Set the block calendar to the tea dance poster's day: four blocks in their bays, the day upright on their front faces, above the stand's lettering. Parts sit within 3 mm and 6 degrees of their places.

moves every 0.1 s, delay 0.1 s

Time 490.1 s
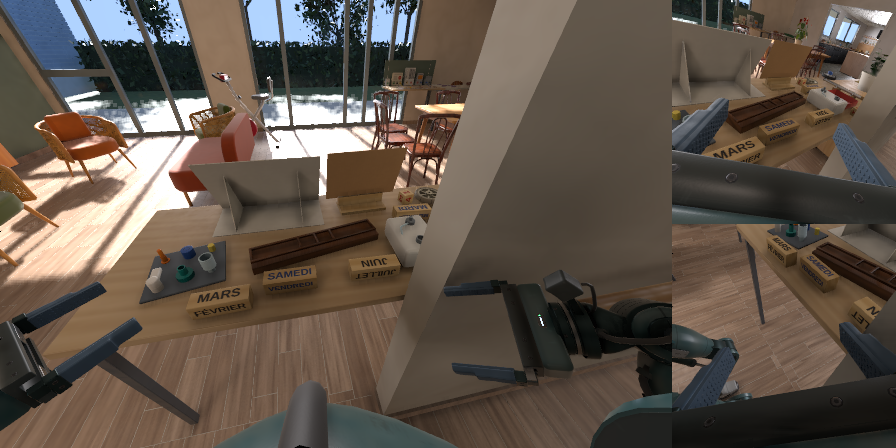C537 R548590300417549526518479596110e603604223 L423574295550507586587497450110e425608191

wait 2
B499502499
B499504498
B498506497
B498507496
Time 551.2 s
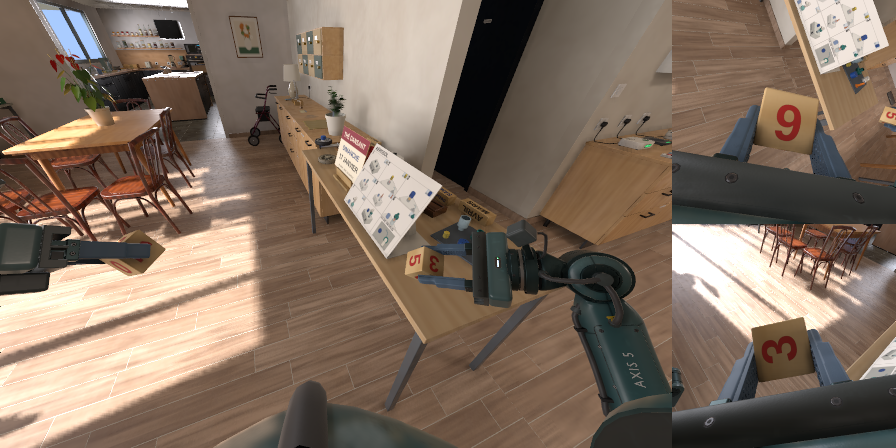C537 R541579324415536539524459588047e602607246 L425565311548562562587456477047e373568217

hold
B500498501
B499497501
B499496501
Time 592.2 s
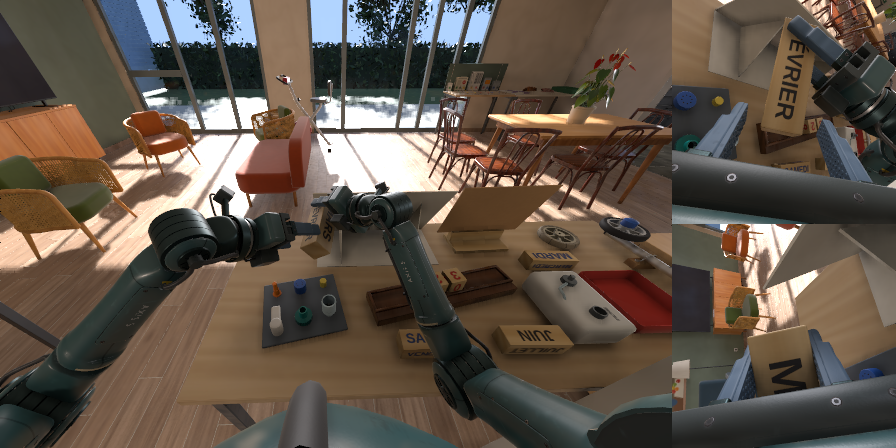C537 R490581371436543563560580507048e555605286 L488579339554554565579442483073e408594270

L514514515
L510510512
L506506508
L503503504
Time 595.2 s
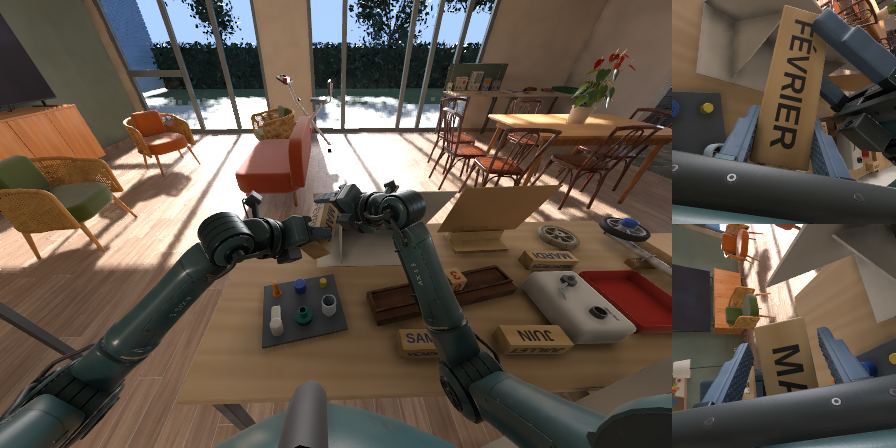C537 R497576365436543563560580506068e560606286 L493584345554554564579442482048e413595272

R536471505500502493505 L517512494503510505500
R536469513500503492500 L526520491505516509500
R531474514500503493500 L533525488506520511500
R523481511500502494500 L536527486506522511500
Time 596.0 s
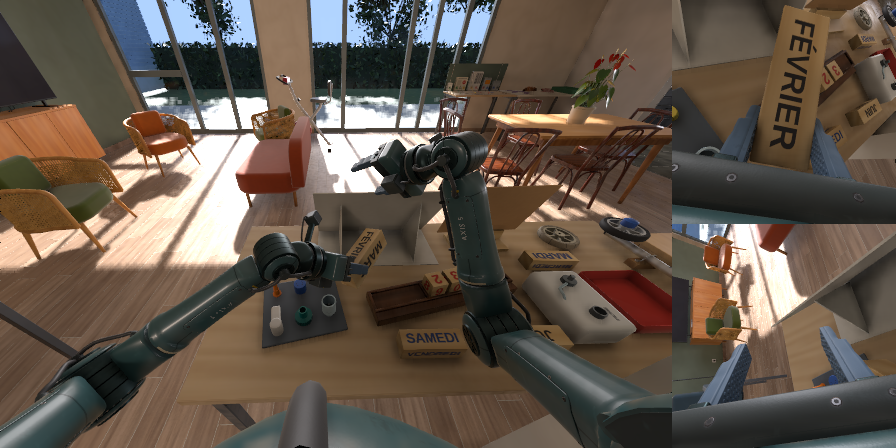C537 R517559371446551567571570503073e569594298 L520605335566564539568472432048e421594279

L534528487506522512500
L534527486506522512500
L534527486507522511500
L532526487507521511500
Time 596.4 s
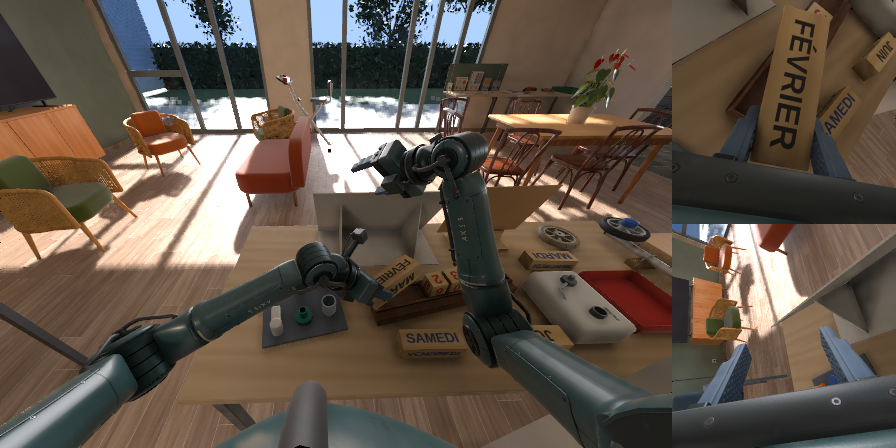C537 R517559371446551567571570503073e569594298 L534616330564572525548488413048e432590286

L527522490505518509500
L519515492504512507500
L510508496502507504500
L504503498501503501500
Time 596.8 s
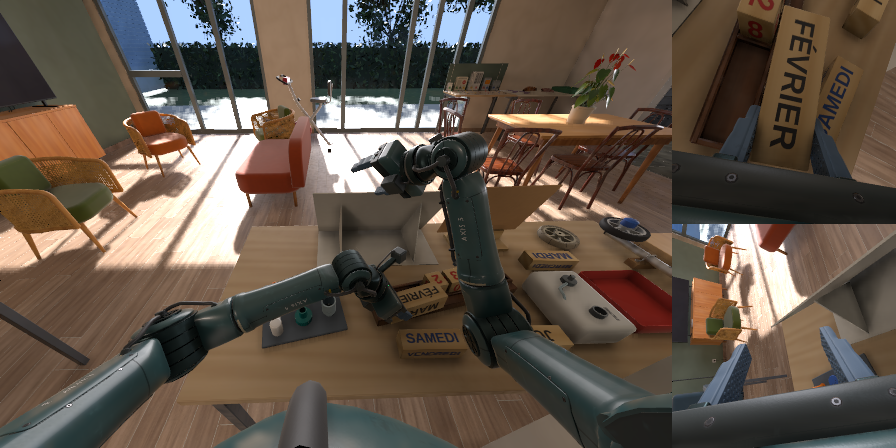C537 R517559371446551567571570503073e568594298 L544625326559579516527500404048e442588289

hold
hold
hold
hold
L498500506500500500500
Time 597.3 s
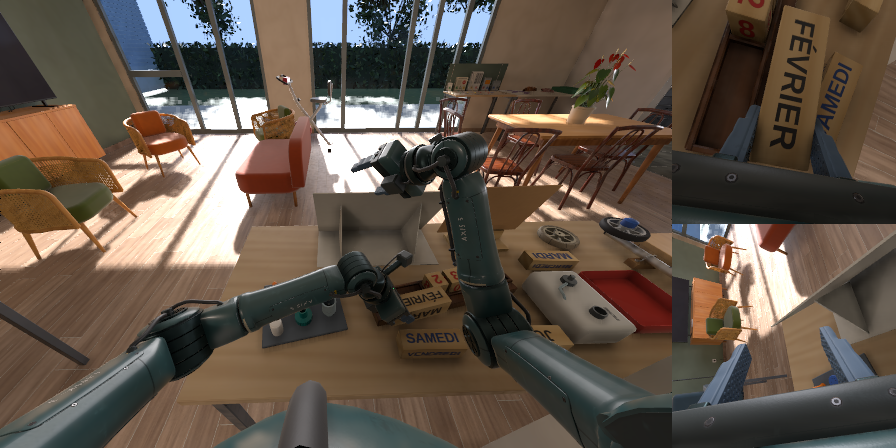C537 R517559371446551567571570503073e569594298 L544625326559579516526500403048e442588289

L496500514499500501500
L493500524499501502500
L491500530499501503500
L491502530499501503500
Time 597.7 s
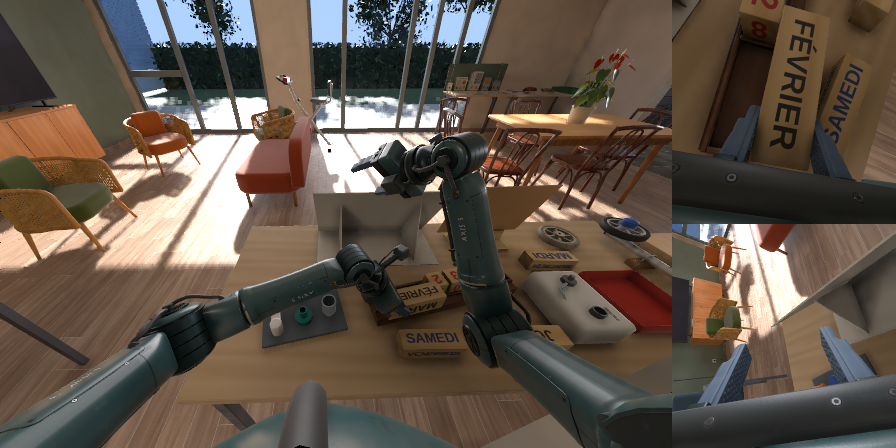C537 R517559371446551567571570503073e569594298 L542626334557581514525499403048e444584292

L492505525499500503500
L495509515499500502500
L497511507
L499510501
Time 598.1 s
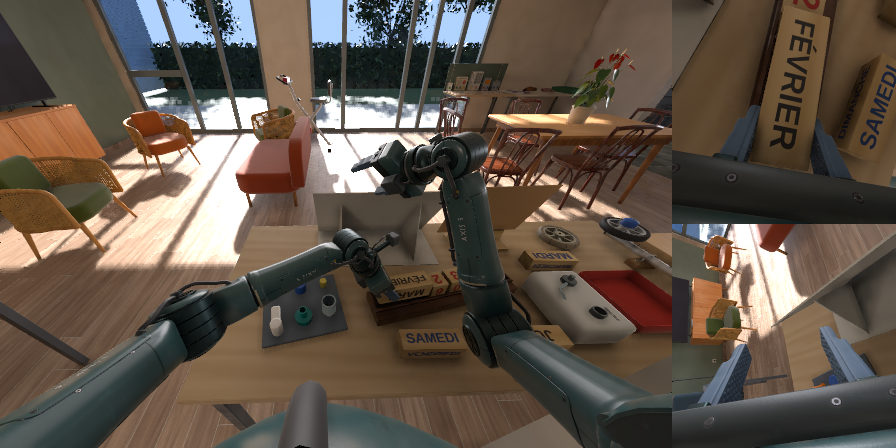C537 R517559371446551567571570503073e568594298 L539629343554583512524499403048e447582293

L500507500
L503504500
L504503501501500499500
L503503501501500497500
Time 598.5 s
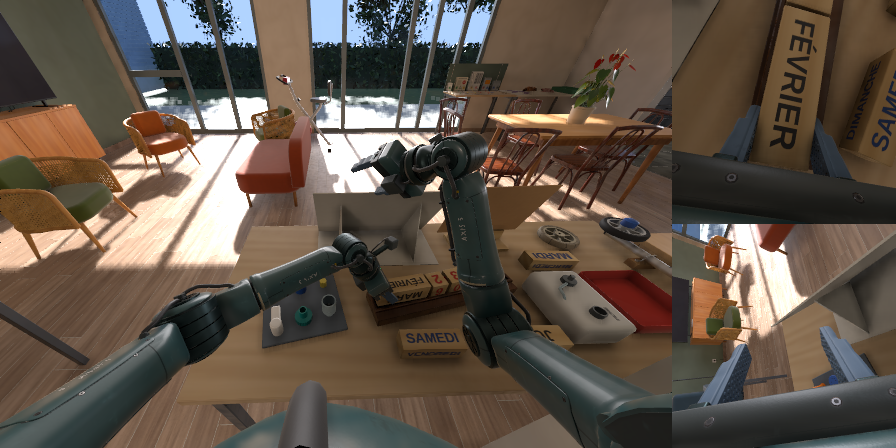C537 R517559371446551567571570503073e569594298 L540632343554583512524499403048e448583293

L502505501501500496500
L501506500501499496500
L501506500501499496500
L501503500
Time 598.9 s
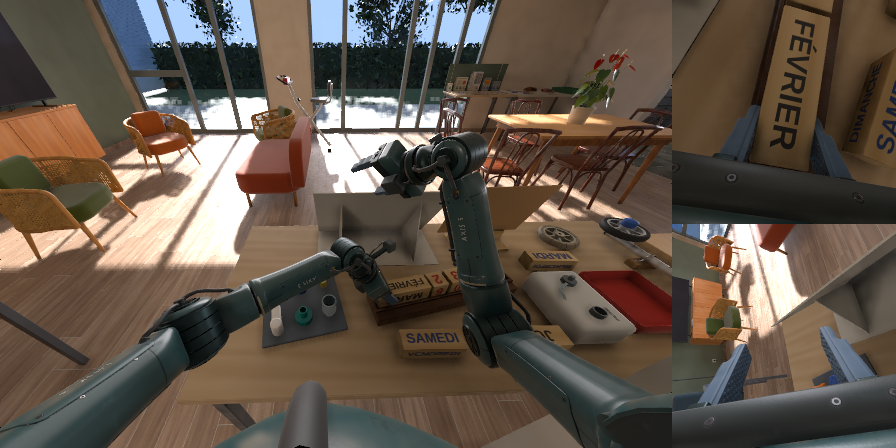C537 R517559371446551567571570503073e569594298 L540634343559580514524499403048e447586291

hold
hold
L501501500500500500520
hold
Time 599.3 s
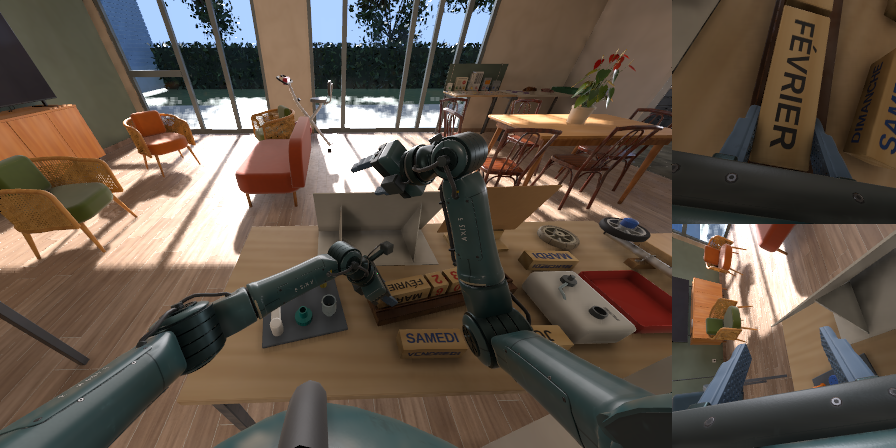C537 R517559371446551567571570503073e569594298 L540634343560579514524499403049e446586291

hold
hold
hold
L500500500
hold
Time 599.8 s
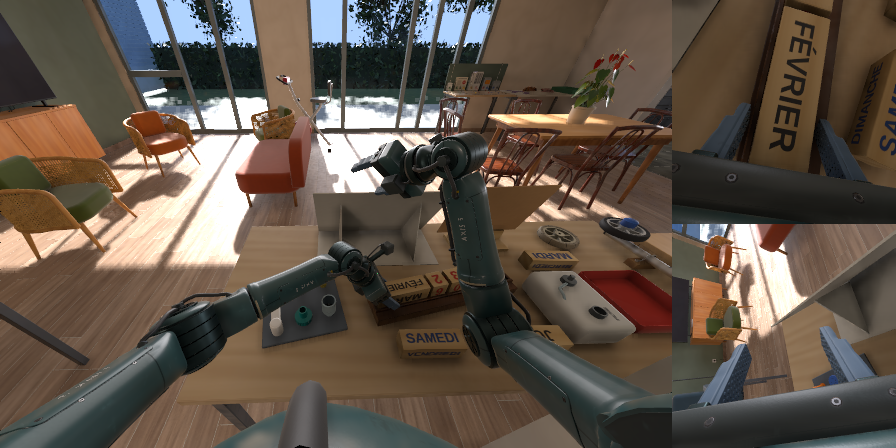C537 R517559371446551567571570503073e569594298 L540635343560579514524499403068e447586291

hold
R505503499 L498494500
R512507497501500499500 L495487499
R521513494e511511486 L491476496
R528517492 L490468491500501500505
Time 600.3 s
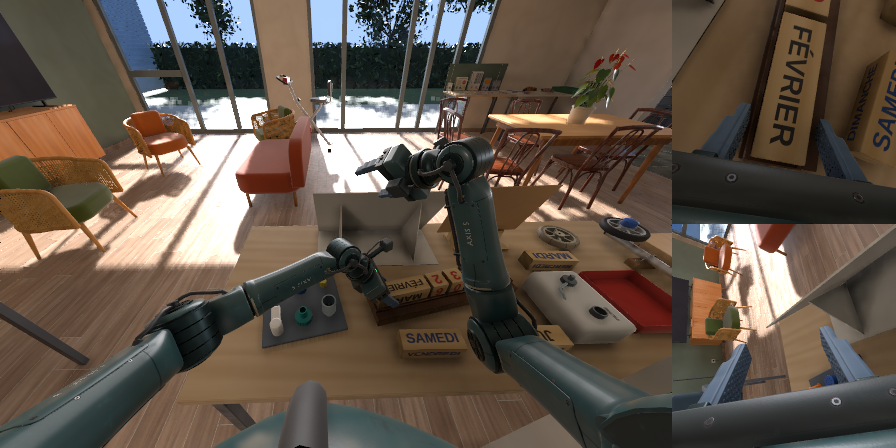C537 R522563370447551567572570504073e572597295 L538629342559579514524499403068e443585291

R533518491 L493468481500504500500
R533515491 L498475468500508500500
R525511493 L504487457500510500500
R516507495 L509500451500512500500
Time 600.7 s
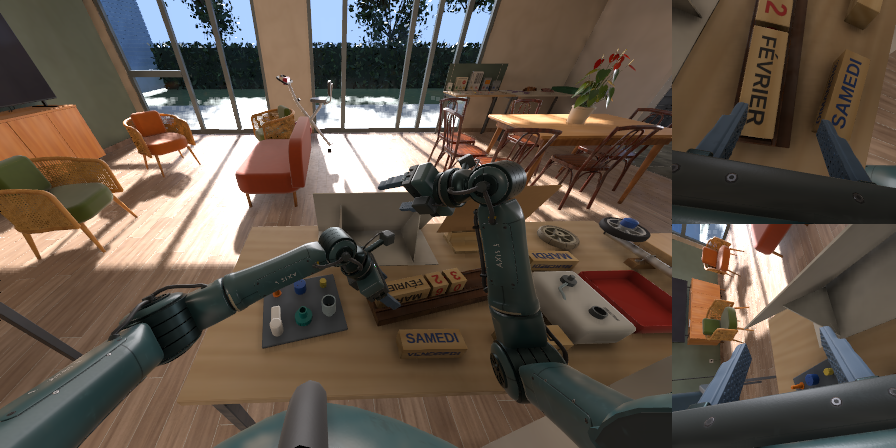C537 R535569367446551567571570504073e580601287 L537618330561579508514500401073e436583292

R508503498 L511514454500511500500
L511521463500508500500
L509521478500505499500
L508516490
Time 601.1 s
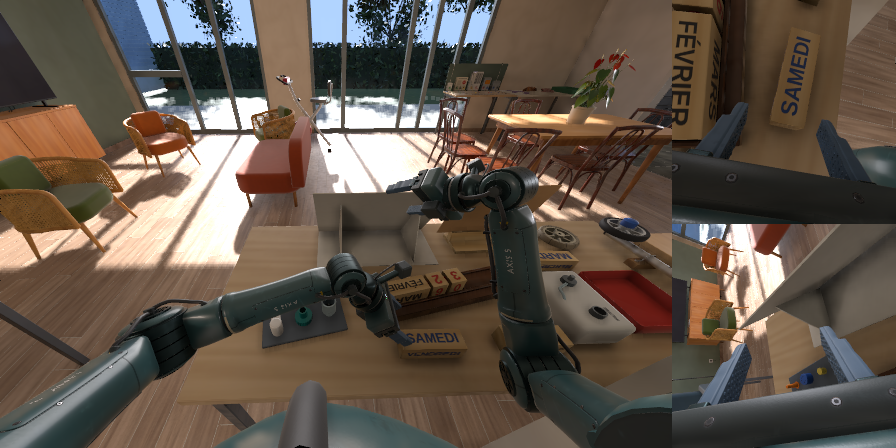C537 R537570366446551567572570504073e581602286 L542625314562579501502500400073e436588288

L504509497500501500500
L501503499
hold
hold
L503506500
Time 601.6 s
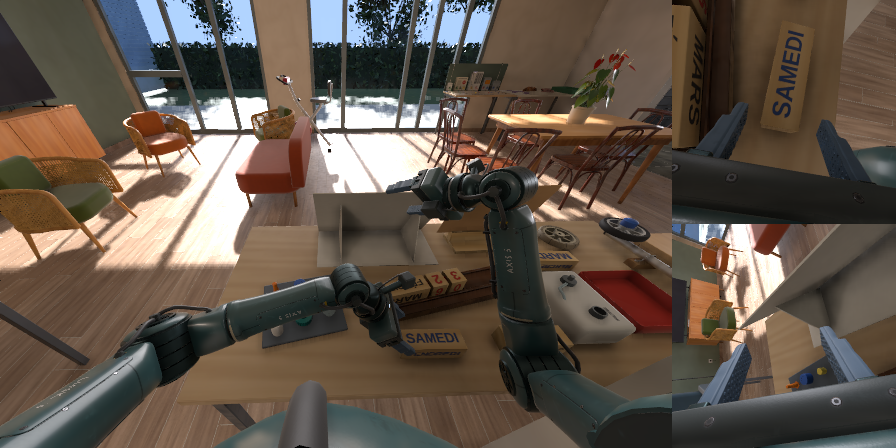C537 R537570366447551567572570504073e581602286 L543628313562579501501500400073e437589288

L507513500
L512521500
L515525500
L516526500
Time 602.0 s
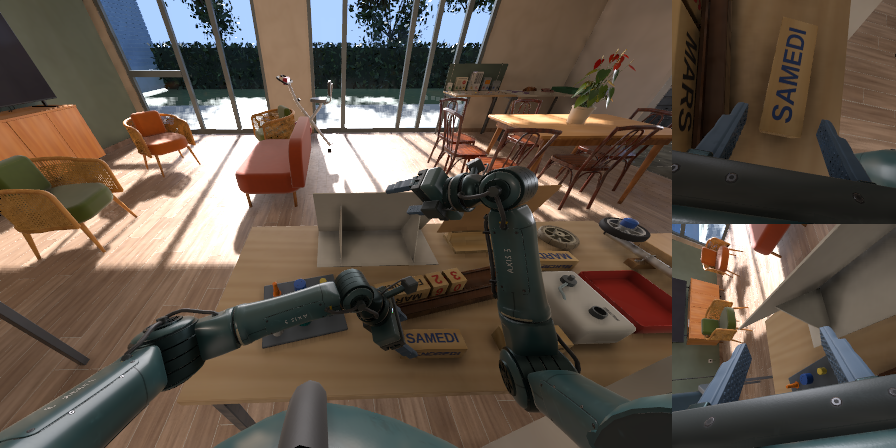C537 R537570366447551567572570504073e581602286 L547636313562579501501500400073e442592286

L515522500
L511517499500500501500
L507511500
hold
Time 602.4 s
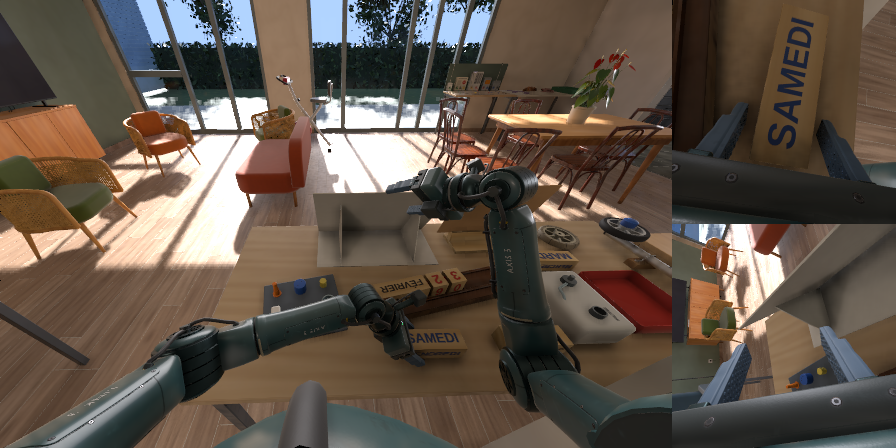C537 R537570366447551567572570504073e581602286 L552643313561579500501500400073e449594285

L501501500
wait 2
L500500500500500500460
L500500500500500500460
L500500500500500500460
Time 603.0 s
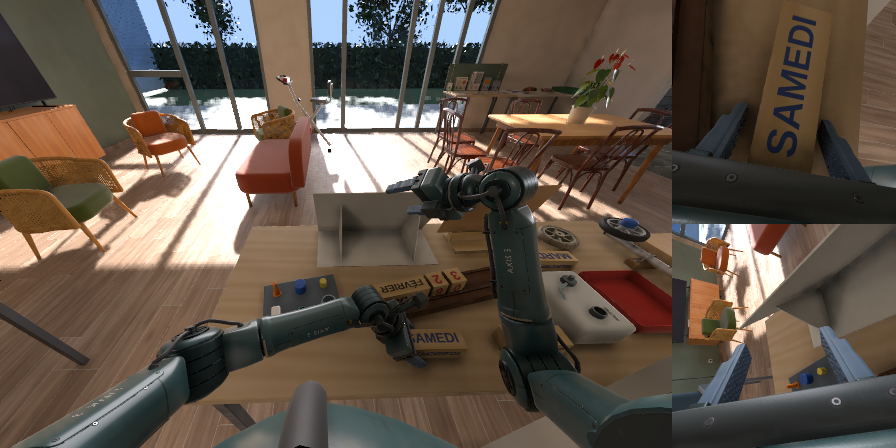C537 R537570366447551567572570504073e581602286 L553644313561579501501500400069e449594285

L500500500500500500460
L500500500500500500460
L500500500500500500460
L500500500500500500490
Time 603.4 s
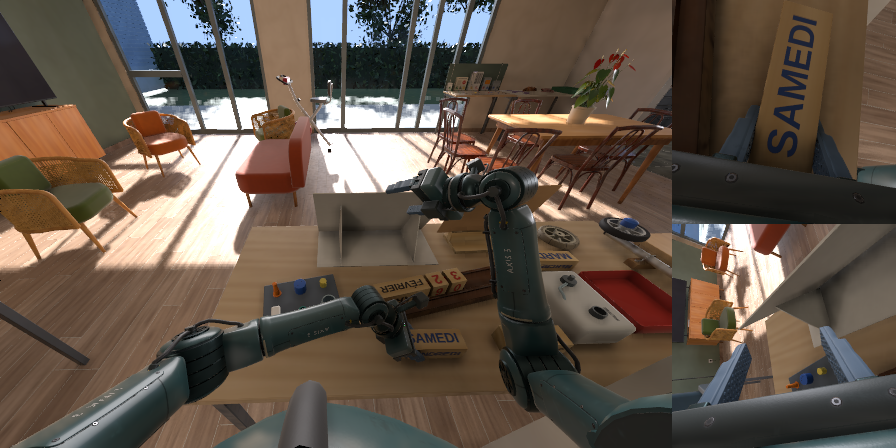C537 R537570366447551567572570504073e581602286 L553644313561579501501500400048e449594285

L500500500500500500490
R503503498503499500500 L500500500500500500490
R507509494507497500500
R514515486512495502500
R522520477516492504500e508527443
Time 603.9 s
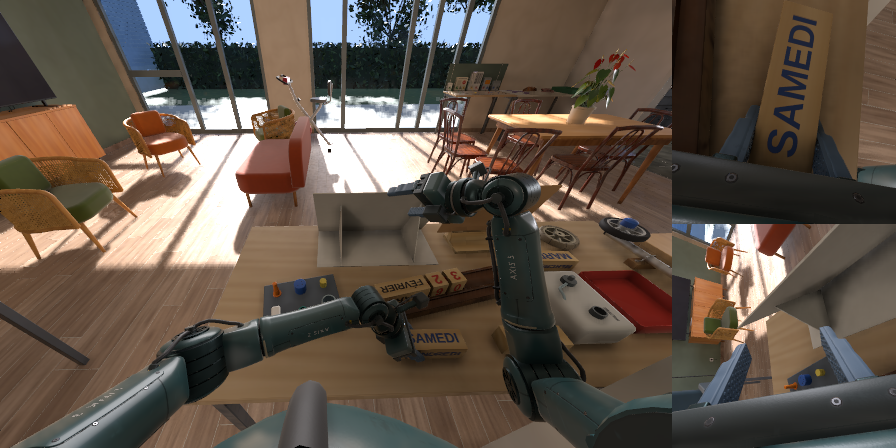C537 R539572364444546569571570511073e584607277 L553644313561579501501500400048e449594285

R529520468515490508500e507524437
R531514462510489512500
R530505460501489514500
R526496462490489515500
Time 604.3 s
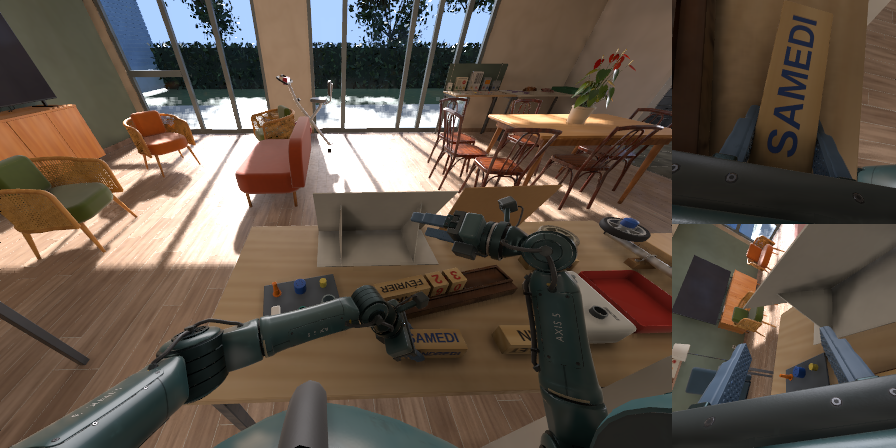C537 R552579350429525566557575533073e588613254 L553643313561579501501500400048e449594285

R520491467482488515500
R513489473478488513500
R507489480475488511500 L500497500
R503490485474489509500 L500491500
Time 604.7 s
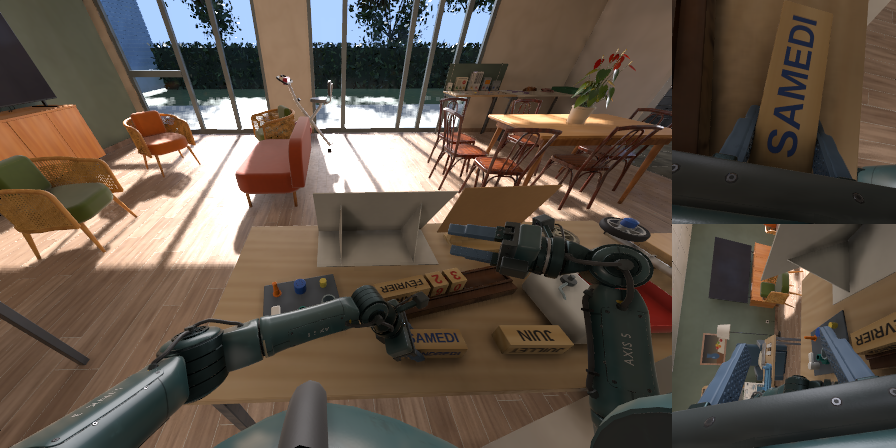C537 R560575336413525543534593514073e598608254 L553643313561579501501500400048e449594285

R500491489473490508500 L500480501500500499500
R498492492473490506500e516483520 L498469502499500498500
R495494495473490505500e513484522 L492462505499500494500
R493496498473490505500e511484522 L483460509498499488500
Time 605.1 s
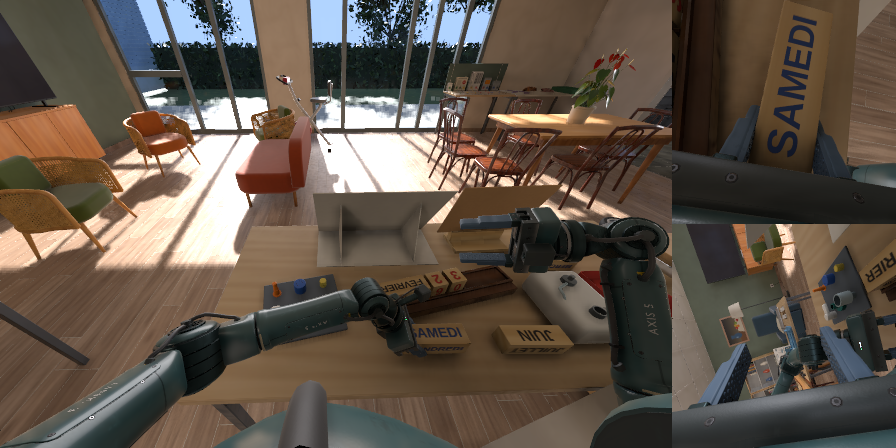C537 R560572332407529521526595484073e605601263 L552634314563578500501500400048e445591287

R491498501473491504500e508485523 L475460512498498483500
R489499504473491503500e510481521 L470460511499498481500
R487502507472492502500e510479521 L467460507500497480500
R485505510472493501500 L466459504501495479500
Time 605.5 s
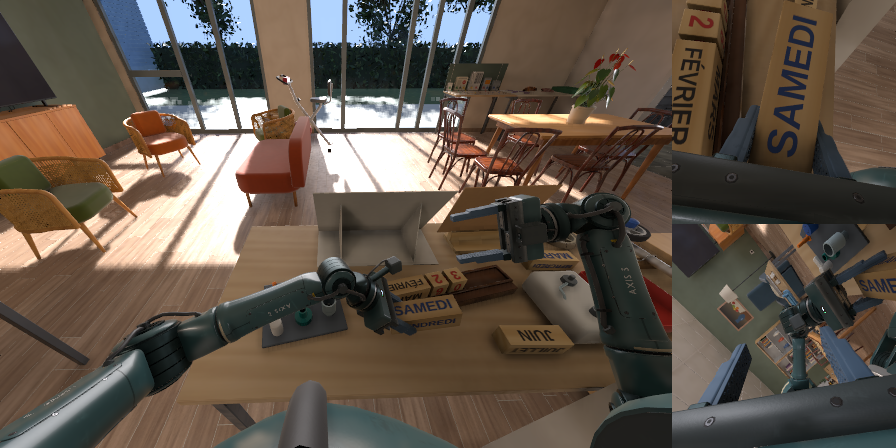C537 R555572334404528493527580446073e609593272 L538614318582557502504497400048e427592282

R483507513472494500500 L466458503503493480500
R481509516473494500500e494487527 L466459504505491481500
R479512518472495499500e490488528 L468463512507489481500
R478515521471496498500 L472470524509487482500
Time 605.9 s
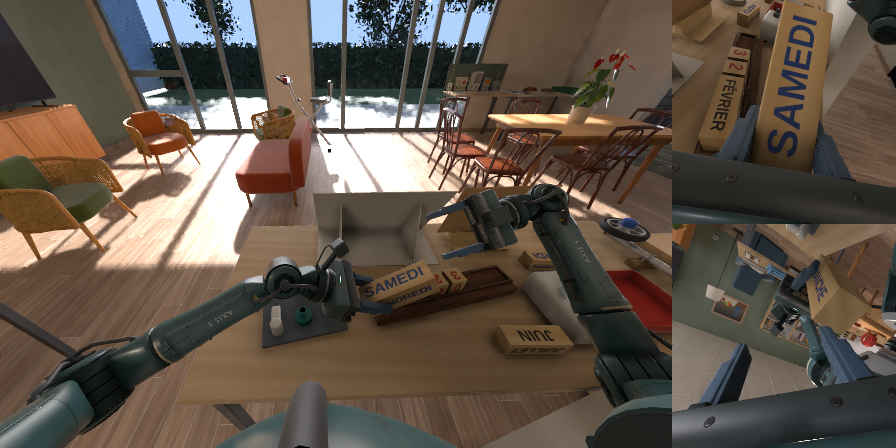C537 R548575339406523475533555423073e606588284 L525598320593534515516501401048e411596270

R475517523472497497500 L479481535509487484500
R473519523475498496500 L487494543508488488500
R475517518480499497500 L493502541507490492500
R480511509488500498500 L498505530505493495500
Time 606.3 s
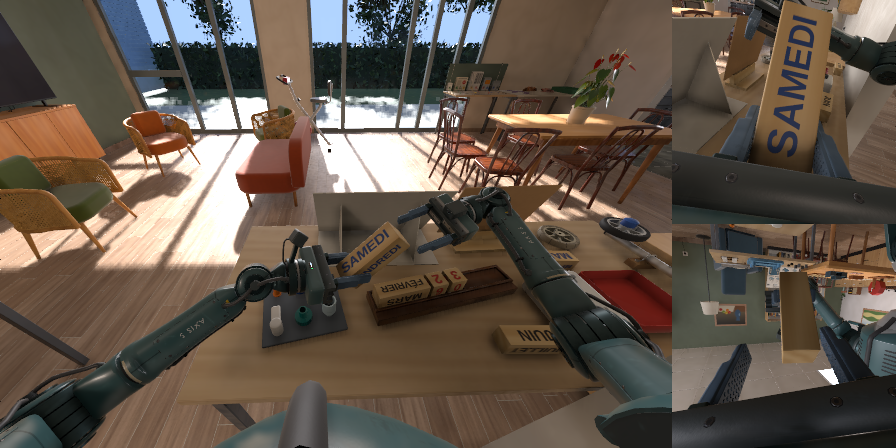C537 R537582348408515463539519410073e594586295 L517592335593511535534508406048e412600266

R487506503495501499500 L500504517
L501502507
hold
R501499500500500500500
